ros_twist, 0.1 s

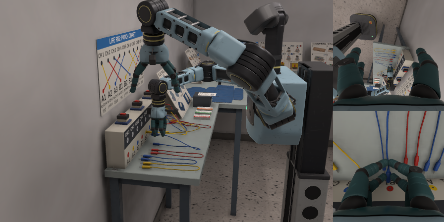R 496 -213 67, -2 1 -100, 11 99 0, 0, tips 19 -7 129, 19 6 129, -19 10 130, -19 -11 129. L 439 274 404, 2 -21 -98, 100 8 0, 112, tips 19 66 131, 19 -66 131, -19 -66 131, -19 66 131. Base. Camera 289 1290 638, 11 -95 -29, -99 -11 -1

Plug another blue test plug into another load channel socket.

right_twist: {linear: {x: 0.011, y: -0.142, z: 0.105}, angular: {x: 0.00, y: 0.00, z: 0.00}}
right_gripper: {position: 0.000}
right_thumb: {thumb_x: 0.000, thumb_y: 0.000, thumb_z: 0.000}
right_index: {index_x: 0.000, index_y: 0.000, index_z: 0.000}
right_middle: {middle_x: 0.000, middle_y: 0.000, middle_z: 0.000}
right_ring: {ring_x: 0.000, ring_y: 0.000, ring_z: 0.000}
left_twist: {linear: {x: -0.001, y: -0.003, z: 0.001}, angular: {x: 0.00, y: 0.00, z: 0.00}}
left_gripper: {position: 0.112}
left_thumb: {thumb_x: 0.000, thumb_y: 0.000, thumb_z: 0.000}
left_index: {index_x: 0.000, index_y: 0.000, index_z: 0.000}
left_middle: {middle_x: 0.000, middle_y: 0.000, middle_z: 0.000}
left_ring: {ring_x: 0.000, ring_y: 0.000, ring_z: 0.000}
cmd_vel: {linear: {x: 0.000, y: 0.000}, angular: {z: 0.00}}
